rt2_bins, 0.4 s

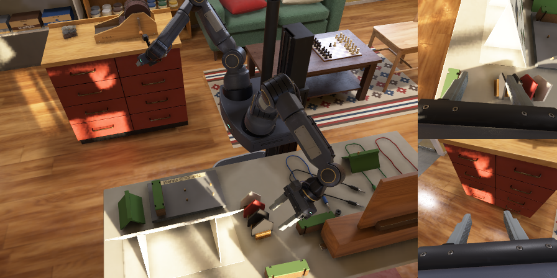R 506 -375 209, 33 -69 -64, -90 -43 0, 56. L 225 694 194, 67 -3 -74, -4 -100 0, 66. Base. Camera 569 1213 1148, -17 -69 -70, -96 28 -4

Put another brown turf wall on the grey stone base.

0 128 128 128 128 128 128 126 117 184 88 129 126 121 101 128 128 128
